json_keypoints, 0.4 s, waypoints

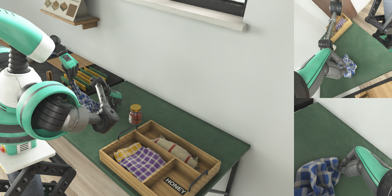R 564 104 15, 1 0 -100, 99 -16 1, 0, tips 13 36 125, 17 50 125, 7 45 63, -10 43 56, -22 41 51. L 399 276 188, 11 1 -99, -3 100 1, 0, tips 14 -37 124, 17 -52 126, 7 -45 63, -10 -43 56, -22 -42 51. Base. Camera -263 -935 888, 62 59 -52, 70 -71 5
{"right": {"points": [563.8, 104.0, 135.4, 554.5, 105.2, 15.3, 574.3, 102.0, 15.4], "thumb": [13.1, 36.0, 124.8], "index": [16.8, 49.9, 125.2], "middle": [6.5, 44.9, 63.0], "ring": [-10.1, 43.1, 55.8], "little": [-21.7, 41.4, 50.8]}, "left": {"points": [385.4, 274.6, 307.3, 398.5, 285.8, 188.1, 399.2, 265.8, 188.0], "thumb": [14.3, -37.3, 124.4], "index": [16.6, -51.6, 125.6], "middle": [6.5, -45.0, 62.5], "ring": [-10.3, -43.0, 56.1], "little": [-21.9, -41.5, 51.2]}, "base": [0.0, 0.0, 0.000]}

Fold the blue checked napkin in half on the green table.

{"right": {"points": [564.1, 104.2, 154.0, 555.0, 105.1, 34.0, 574.7, 102.0, 34.1], "thumb": [16.9, 55.3, 118.1], "index": [19.9, 32.4, 117.6], "middle": [6.5, 45.0, 62.9], "ring": [-10.2, 43.5, 55.6], "little": [-21.3, 41.4, 50.7]}, "left": {"points": [385.9, 274.4, 307.0, 398.9, 285.6, 187.8, 399.6, 265.6, 187.7], "thumb": [16.6, -56.4, 117.0], "index": [20.3, -32.1, 117.1], "middle": [6.5, -44.8, 63.1], "ring": [-10.4, -43.3, 55.9], "little": [-21.3, -40.7, 51.5]}, "base": [0.0, 0.1, 0.000]}
